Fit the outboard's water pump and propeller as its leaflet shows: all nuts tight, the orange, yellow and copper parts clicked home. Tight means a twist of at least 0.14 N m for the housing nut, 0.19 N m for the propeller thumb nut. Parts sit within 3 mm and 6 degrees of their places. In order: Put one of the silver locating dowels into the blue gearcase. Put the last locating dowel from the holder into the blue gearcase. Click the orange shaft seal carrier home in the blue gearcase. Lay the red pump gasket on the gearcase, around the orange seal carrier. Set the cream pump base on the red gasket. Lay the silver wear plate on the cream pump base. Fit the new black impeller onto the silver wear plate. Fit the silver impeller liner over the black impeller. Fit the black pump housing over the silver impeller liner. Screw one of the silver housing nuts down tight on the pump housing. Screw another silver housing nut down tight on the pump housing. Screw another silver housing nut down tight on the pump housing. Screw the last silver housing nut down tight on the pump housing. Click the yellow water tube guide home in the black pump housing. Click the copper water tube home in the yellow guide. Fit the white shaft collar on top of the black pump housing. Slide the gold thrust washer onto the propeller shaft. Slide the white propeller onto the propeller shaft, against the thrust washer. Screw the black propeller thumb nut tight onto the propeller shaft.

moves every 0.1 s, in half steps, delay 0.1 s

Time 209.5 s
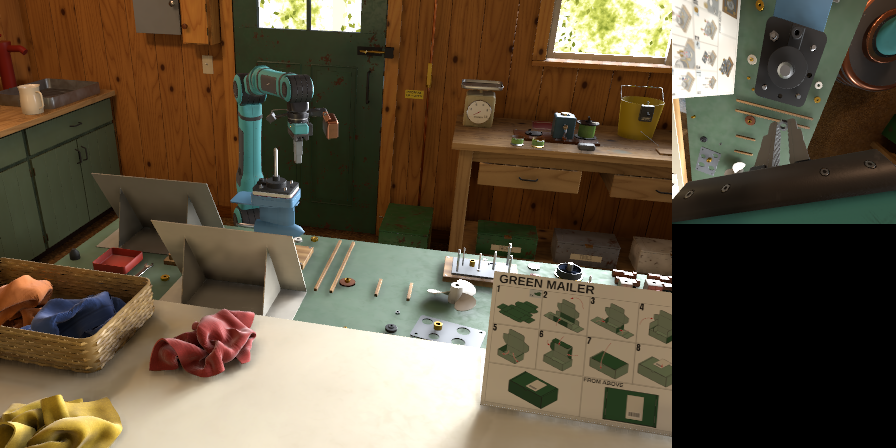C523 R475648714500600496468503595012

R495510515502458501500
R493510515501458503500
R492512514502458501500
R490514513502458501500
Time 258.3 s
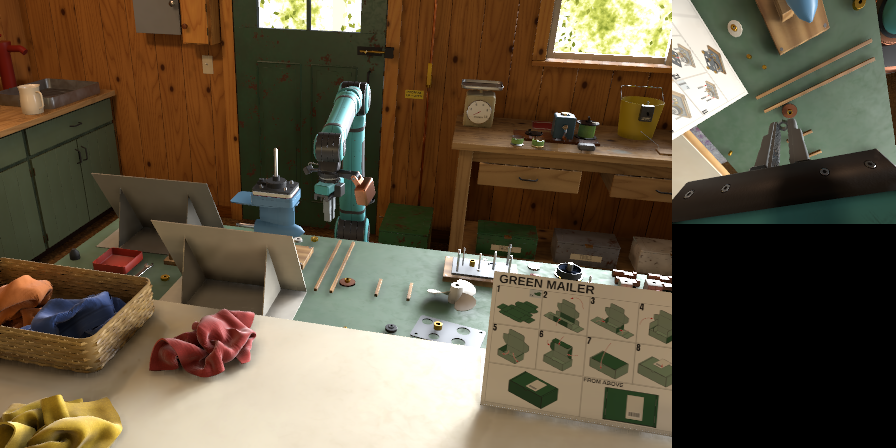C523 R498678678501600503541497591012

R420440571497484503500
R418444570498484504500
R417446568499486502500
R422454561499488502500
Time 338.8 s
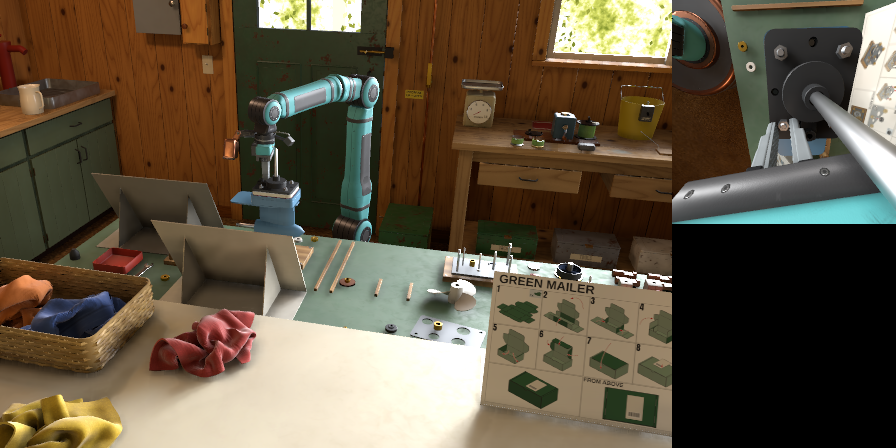C523 R448668724500600501501501400017

R503498503500556500500
R502498505500594500500
R504498506500618500500
R504498506500628500500
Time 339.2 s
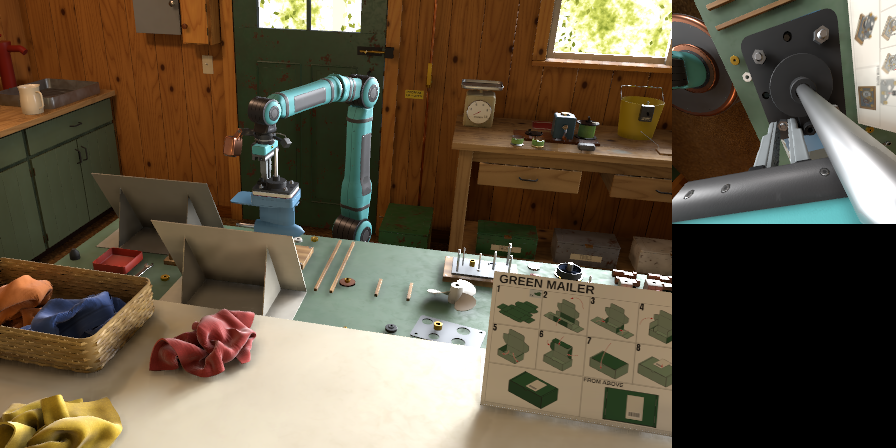C523 R448668725500600500452500412013

R506498507500628500500
R506498505500628500500
R507498503500626500500
R507498503501624498500
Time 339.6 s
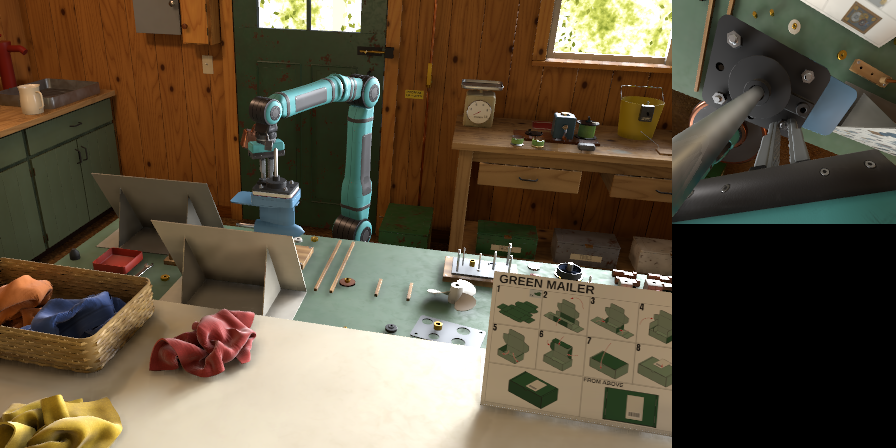C523 R449668725500600500403500477012

R506498501501604498500
R504498500501576498500
R504498502500534500500
R502498501498494499510
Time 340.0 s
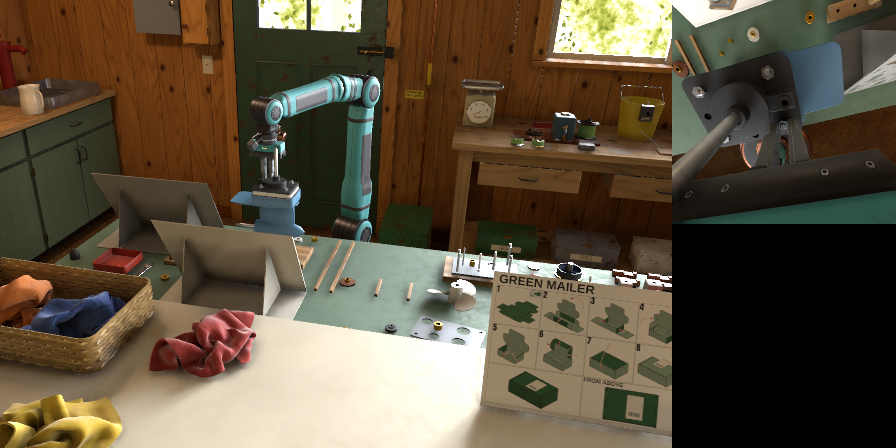C523 R449668725500600500404500529012

R499498502498450499505
R497498501500412500500
R497498501500386500500
R497496501500376500500
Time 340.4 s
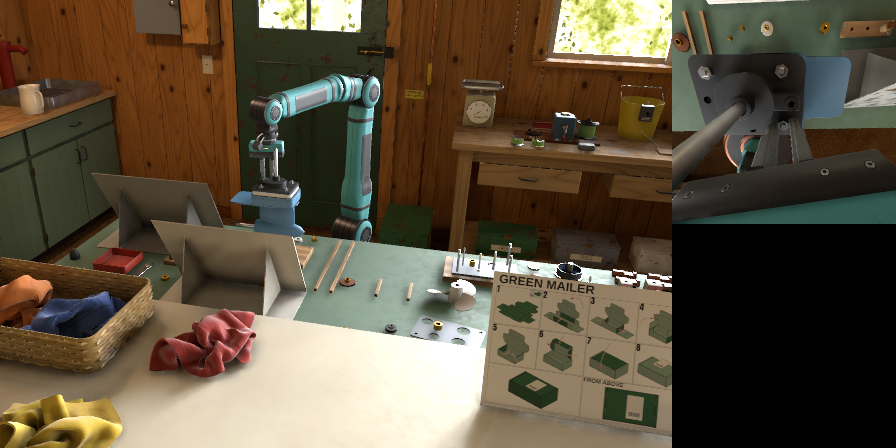C523 R449668725501600500402501482017

R497496501500374500500
R498496499499374502500
R499498497499372502500
R501498498499372502500
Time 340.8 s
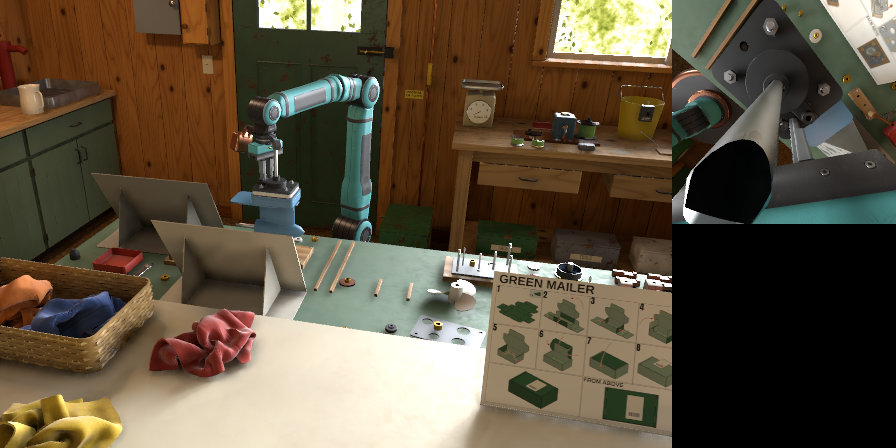C523 R448668725500600500447501415017

R501498498500388500500
R500498500500418500500
hold
R501498503497502501500
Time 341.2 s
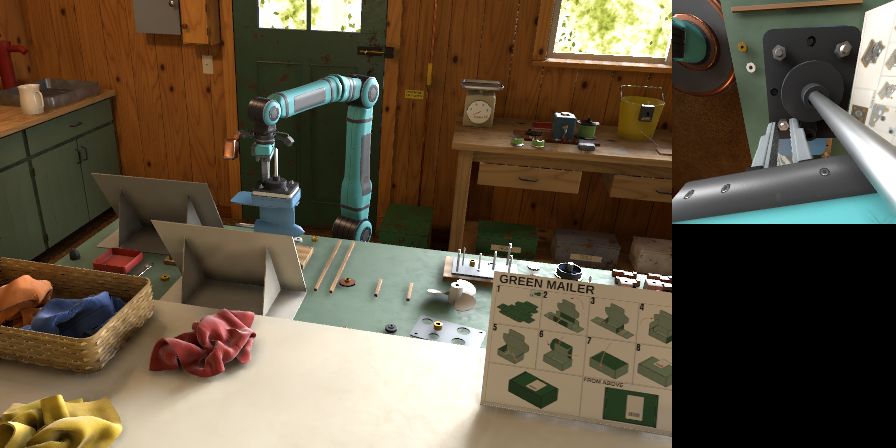C523 R448668724500600501501501400017

R504498502497548501490
R503498503500588500500
R504498506500616500500
R504498506500626500500
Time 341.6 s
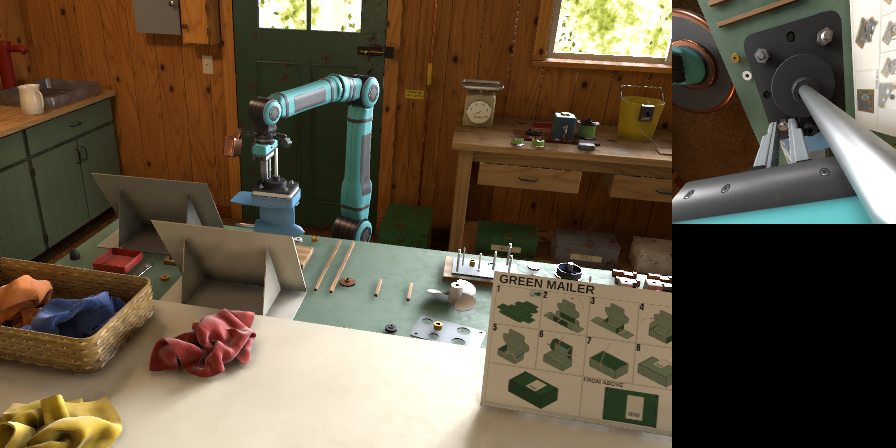C523 R448668725500600500456500410013

R506498507500628500500
R506498505501628498500
R506498505501626498500
R507498503501624498500
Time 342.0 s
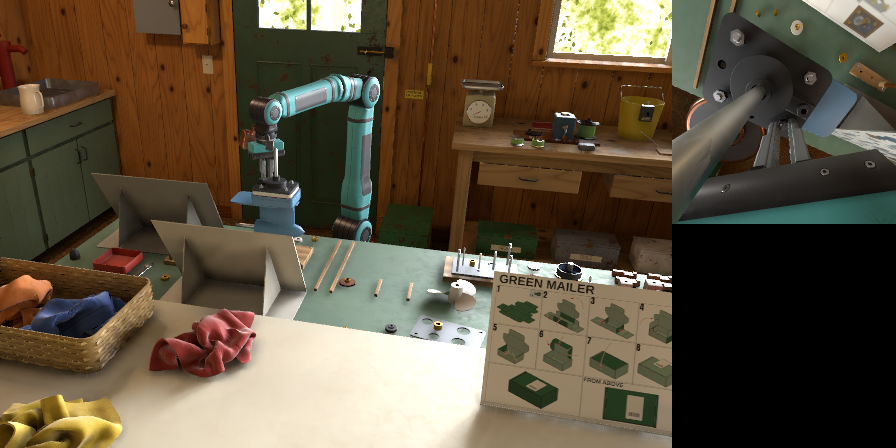C523 R448668725500600500404500473013

R505498502501608498500
R505498502501582498500
R504498502501550498500
R504498502500524500500
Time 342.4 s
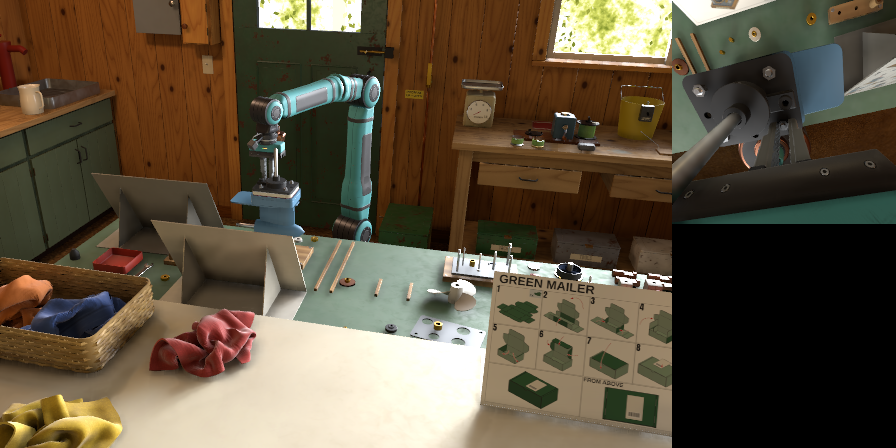C523 R449668725500600500404500530013

hold
hold
hold
R501498503500484500500
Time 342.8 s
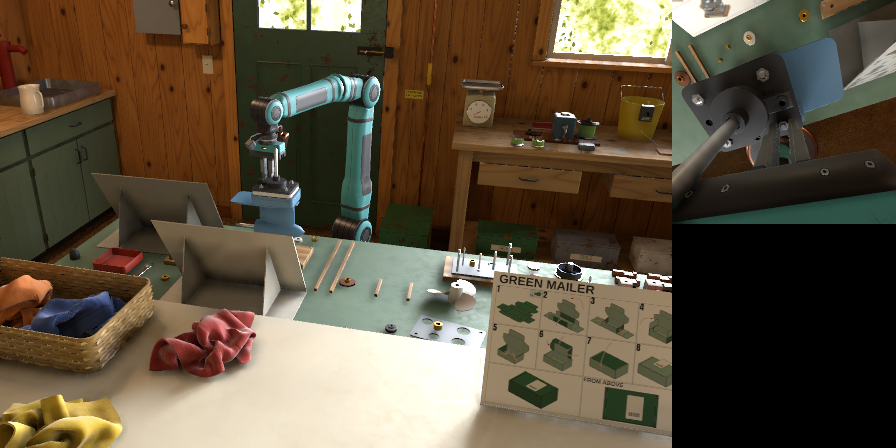C523 R449668725500600500406500533013

R501496503500464500510
R499496502500430500504
R497496503500400500500
R497498501500382500500
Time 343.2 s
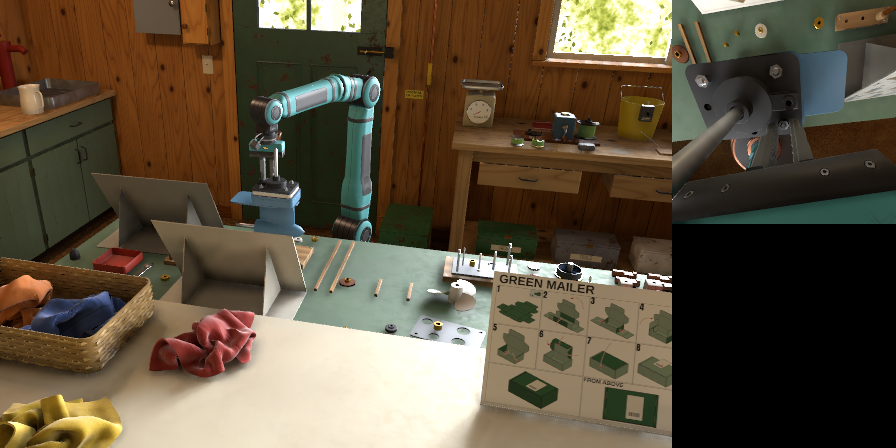C523 R449668725500600500400500494017

R497498501500376500500
R498498499500374500500
R498498499499372502500
R499498497499372502500
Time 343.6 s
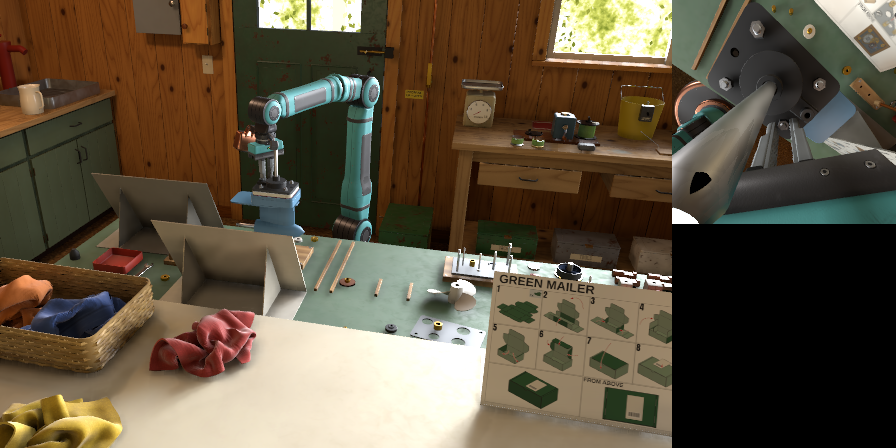C523 R448668725501600500437501423017

R501498498499376502500
R501498498500400500500
R500498500500432500500
R502498501498478499500
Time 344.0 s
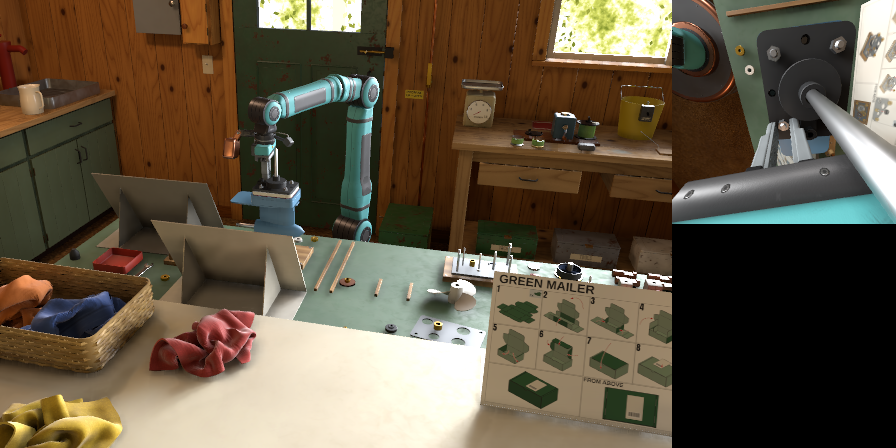C523 R448668724500600501499501400017

R501498503498518499490
R503498503500566500500
R504498506500600500500
R504498506500622500500
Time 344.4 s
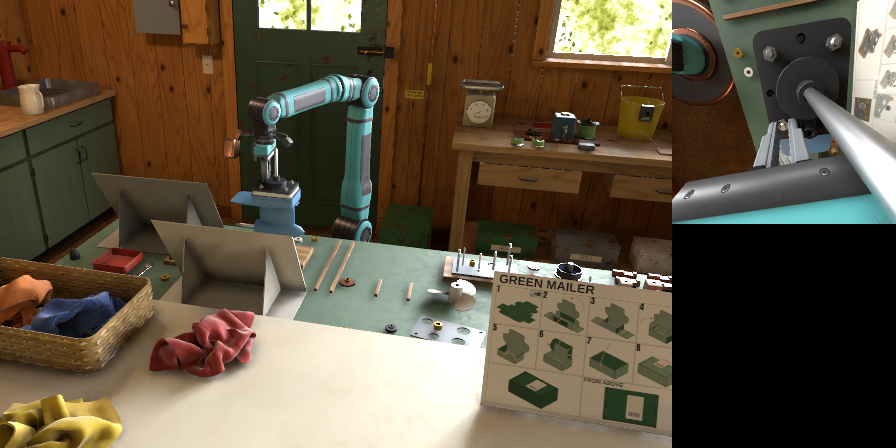C523 R448668725500600500467500406014

R506498507500628500500
R506498507500628500500
R506496505500626500500
R507496503501624498500
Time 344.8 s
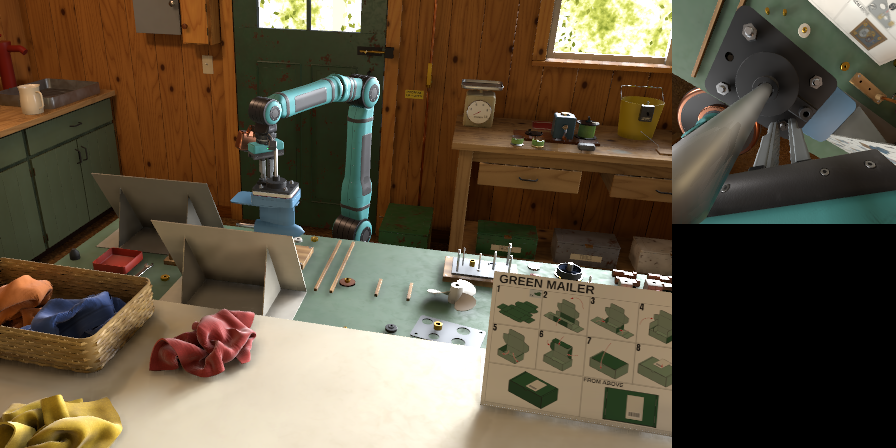C523 R448668725500600499408500461014

R507496503501622498500
R505496502501600498500
R504496502501568498500
R504496502501524498500
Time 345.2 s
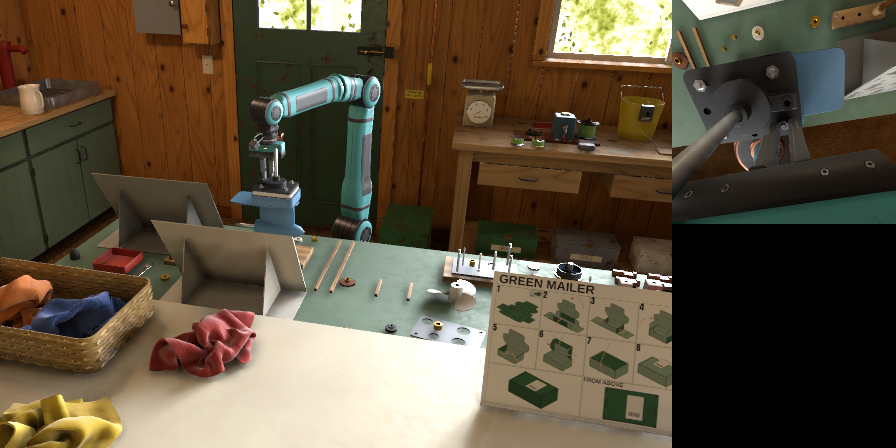C523 R449668725500600500403500526014

R501496503501486498510
R499496502500442500503
R498498504500408500500
R497498501500384500500
